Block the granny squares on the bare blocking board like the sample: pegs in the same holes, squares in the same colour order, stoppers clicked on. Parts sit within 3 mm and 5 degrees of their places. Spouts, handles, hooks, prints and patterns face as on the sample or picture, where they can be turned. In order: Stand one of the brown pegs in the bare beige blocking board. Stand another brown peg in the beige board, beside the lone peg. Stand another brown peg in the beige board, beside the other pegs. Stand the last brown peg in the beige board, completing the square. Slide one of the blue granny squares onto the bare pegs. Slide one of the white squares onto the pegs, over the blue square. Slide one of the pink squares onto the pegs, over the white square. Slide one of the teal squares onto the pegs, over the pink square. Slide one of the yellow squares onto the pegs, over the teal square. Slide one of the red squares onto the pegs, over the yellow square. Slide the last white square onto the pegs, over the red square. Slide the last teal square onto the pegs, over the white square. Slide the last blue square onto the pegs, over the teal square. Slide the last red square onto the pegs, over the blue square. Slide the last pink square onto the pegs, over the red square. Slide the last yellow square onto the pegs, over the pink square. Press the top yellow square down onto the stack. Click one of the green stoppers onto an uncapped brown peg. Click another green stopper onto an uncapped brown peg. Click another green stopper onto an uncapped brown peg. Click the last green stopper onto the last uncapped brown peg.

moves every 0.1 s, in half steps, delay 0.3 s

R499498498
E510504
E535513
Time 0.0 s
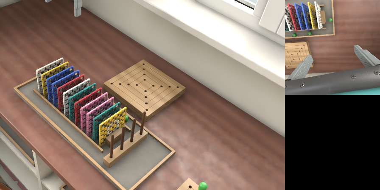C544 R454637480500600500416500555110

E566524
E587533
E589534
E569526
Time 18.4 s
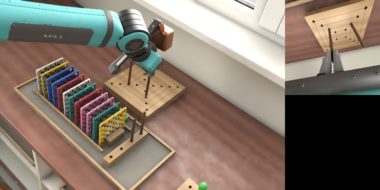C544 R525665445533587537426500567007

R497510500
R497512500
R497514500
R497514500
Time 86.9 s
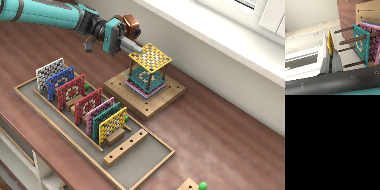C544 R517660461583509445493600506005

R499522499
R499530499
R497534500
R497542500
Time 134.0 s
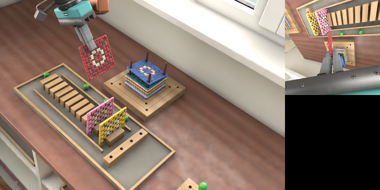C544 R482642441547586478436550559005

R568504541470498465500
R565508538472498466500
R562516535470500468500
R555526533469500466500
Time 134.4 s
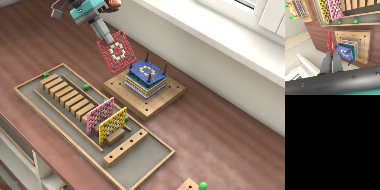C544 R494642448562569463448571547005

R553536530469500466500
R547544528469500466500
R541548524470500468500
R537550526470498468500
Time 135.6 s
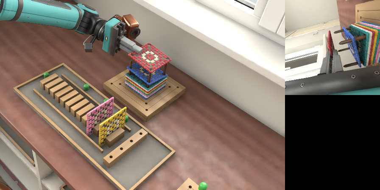C544 R517660462583509445493600506005

R500508497
R500520497
R500530497
R499534499
R496542498501502501500
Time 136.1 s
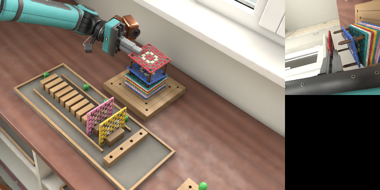C544 R517660461583509445493600506005

R494550500
R496548501505502503500
R496538501504502502511
R494526500
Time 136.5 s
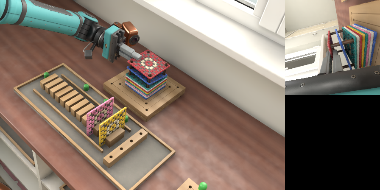C544 R516667461583509445493600506005

R497514500503500503500
hold
hold
hold
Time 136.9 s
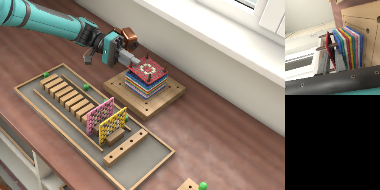C544 R516673461582509444493600507014

R497500500
R496494501
R485490511
R474488521
R465478527
R465470527
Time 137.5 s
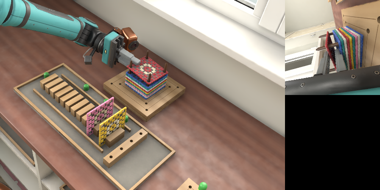C544 R516673461582510444493599507016

R474466522505500506500
R484466512510500510500
R493462504516500518500
R494458500524500524500
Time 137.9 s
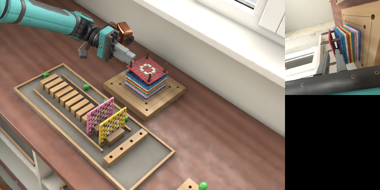C544 R511670466583511445492599508016

R490454492530500530500
R486456483530500532500
R480458467532498533500
R476460454532498534500
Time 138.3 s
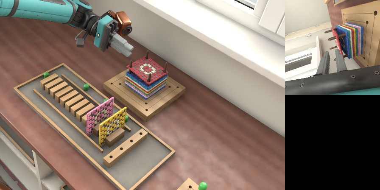C544 R509663468581524446482597516016

R468464442531500534500
R467468438531500534500
R469476434531500534500
R470484429531500534500
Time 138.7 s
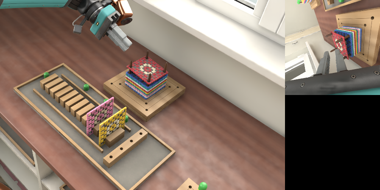C544 R506656463574549453463587534016

R472496428531500534500
R473506427531500534500
R476516424531500534500
R479522421531500534500
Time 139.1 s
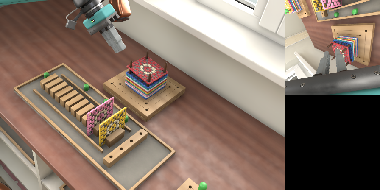C544 R501652451561571465447569549016

R481524420531500534500
R478524420531500534500
R478524420530500532500
R477526418531500531500
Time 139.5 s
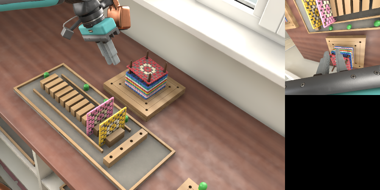C544 R497655438544588480435546560016

R471534415527500530500
R467538416524500527500
R468536429518500519500
R475528449512500513500
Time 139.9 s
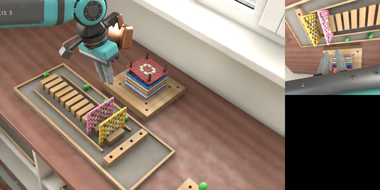C544 R493660424525597498428520566016

R484516471
hold
hold
hold
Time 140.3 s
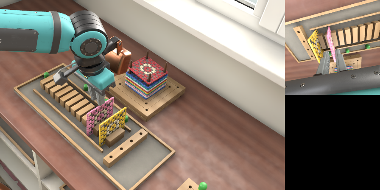C544 R488666411512599511426501567016

R500514500
R503530503
R504540504
R503538503
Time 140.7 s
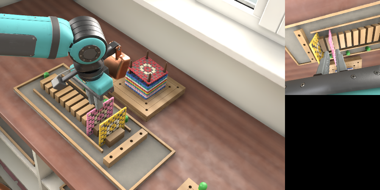C544 R487667409510599512426500567016

R500524500
hold
hold
R497498500500500500484
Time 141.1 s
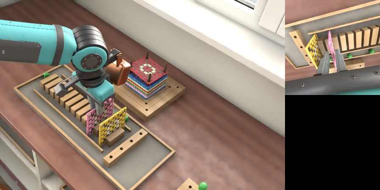C544 R488674410510599511426500567016

hold
hold
hold
hold
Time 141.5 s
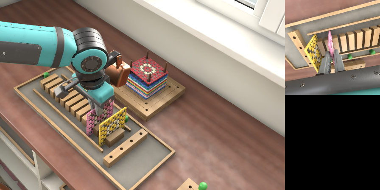C544 R488675410510599511426500567006

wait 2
R499482499
R500462500
R500436500
R499422501499500499500
R503424506495500494500
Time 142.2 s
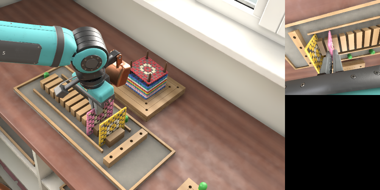C544 R488674410510599511426500567005

R508434515489500488500
R516440523481500479500
R520438531476500473500
R522434536473500470500
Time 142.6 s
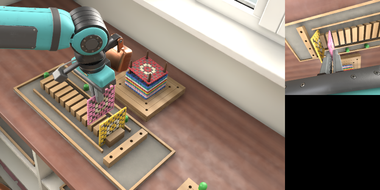C544 R489661411512599510426503567005

R526434541473500468500
R528442545472500466500
R530452548470500465500
R530464554469500466500
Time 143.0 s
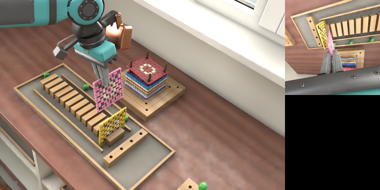C544 R492650416528596495428524565005

R533474559470500468500
R534486564470500468500
R535494565472500466500
R535500568470500465500
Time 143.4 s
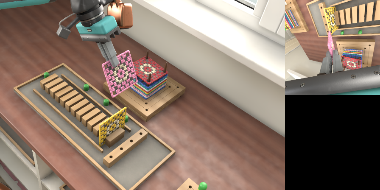C544 R498642426547586478436550559005

R534504569469498466500
R533510568470498468500
R531516564470500468500
R530526557472500466500
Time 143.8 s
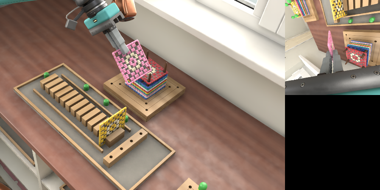C544 R505642438563569463449572547005

R526534552469500466500
R522544548469500466500
R520550545470500468500
R519552542472500469500
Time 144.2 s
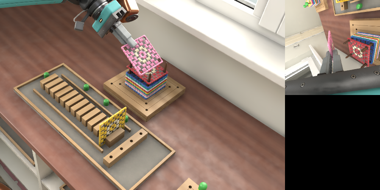C544 R511645449574547453465588533005

R518548538473500471500
R514538530477500475500
R509528522484498482500
R502514511
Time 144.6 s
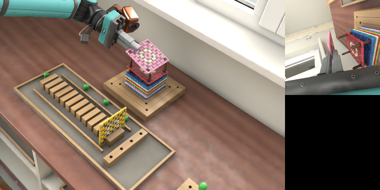C544 R515655457581522446483597515005

R501502504496500496500
hold
hold
R499498498
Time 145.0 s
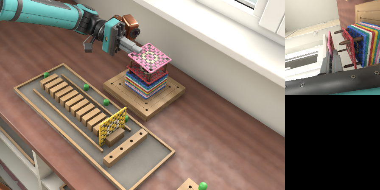C544 R516659461583509445493600506005

R499500498
R499510498
R499520498503500500500
R497528500
R496530498
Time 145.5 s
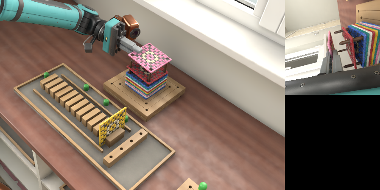C544 R516660461583508445494600505005

R496536499501500501500
R496542499503502503500
R496542499504502504500
R496534499504502504511
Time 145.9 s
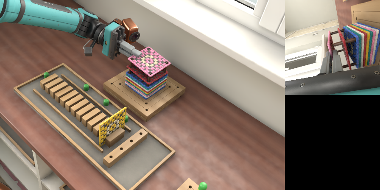C544 R516664462583508445494600506005

R496524499
hold
hold
hold
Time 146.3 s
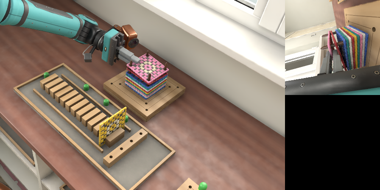C544 R516671461583510444493599507005

hold
R497500500
R496492501
R487490510
R474486520
R467478526
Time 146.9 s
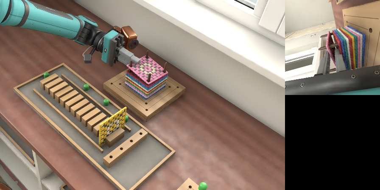C544 R516671461582510444493599507015

R465472527
R474468522504500504500
R483470514510498510500
R491468506517500517500
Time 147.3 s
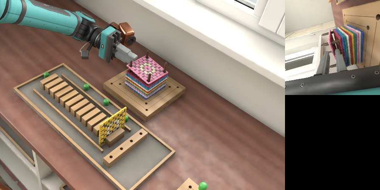C544 R512669464582511444492599508016

R493464501523500525500
R492462491528500529500
R489460480530498532500
R486460461531498534500
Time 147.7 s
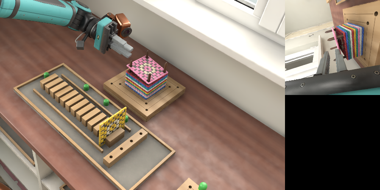C544 R509664468582519445486598513016

R485462446531500534500
R480466434531500534500
R479470427531500534500
R479476424531500534500
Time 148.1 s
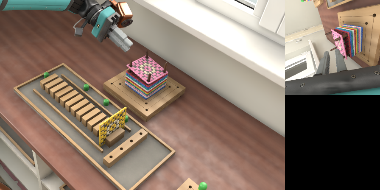C544 R507658465576543451468590529016

R481484420531500534500
R485494416531500534500
R485504413533500532500
R488514410533500533500
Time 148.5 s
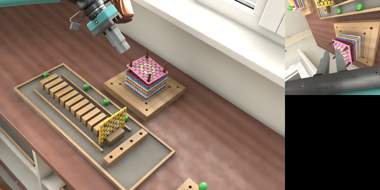C544 R504653452564566461451574545016

R490522409531500534500
R491524408531500534500
R491524408530500532500
R490526406530500532500
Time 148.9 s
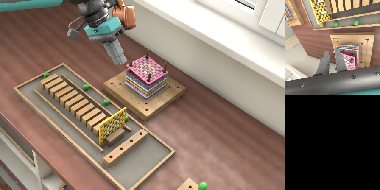C544 R502653437549584476437552558016

R490526406530500532500
R486534405528500531500
R480540407524500527500
R481538423518500519500
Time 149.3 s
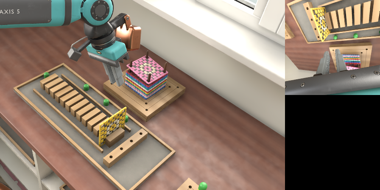C544 R500658421530595494429527565016

R483528443511500512500
R490514468504500507500
hold
R497500497
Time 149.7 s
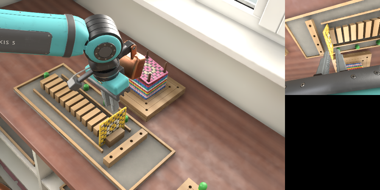C544 R498665404513599509426504568016

R497498500500500500500
hold
R497500500
R500514500
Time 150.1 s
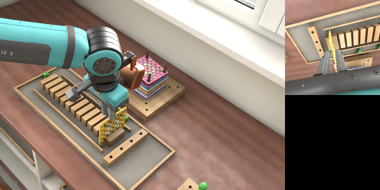C544 R497667401510599511426500568016

R503530503
R504538504
R504536504
R500524503
hold
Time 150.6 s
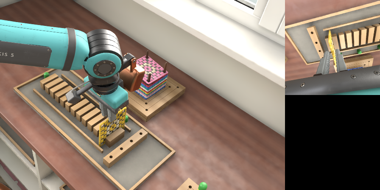C544 R497670401510599512426500568016

hold
hold
R499498499500500500484
hold
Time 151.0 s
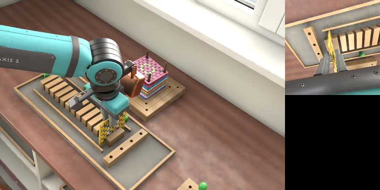C544 R498675402510599512426500568016

hold
hold
hold
hold
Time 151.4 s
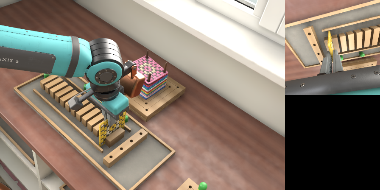C544 R498675401510599512426500568005

hold
hold
R497498500
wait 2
R497480500
R497462500
R497436500
R499424501499500496500
R502424509495500491500
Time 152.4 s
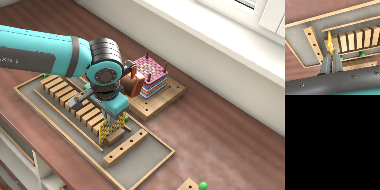C544 R498675402510599511426500568005

R505434517489500488500
R509438527482500481500
R514438536477500475500
R515436543472500469500
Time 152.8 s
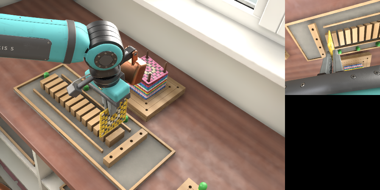C544 R498663402512599510426502568005

R518436546470500468500
R516444550472500466500
R519454553472500466500
R519468559472498466500
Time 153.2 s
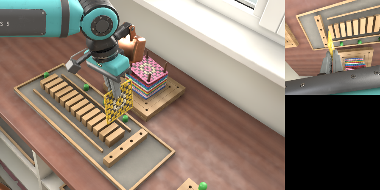C544 R500652408526597497428521566005

R520482563470498468500
R520496566470500468500
R522508569469500466500
R521514570470500465500
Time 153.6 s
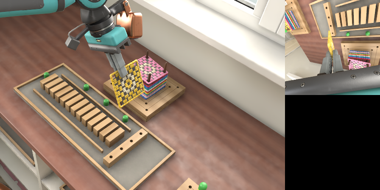C544 R504644418544587480435547560005

R519516572472500466500
R518516573470500468500
R518520573470500468500
R518524570469500466500
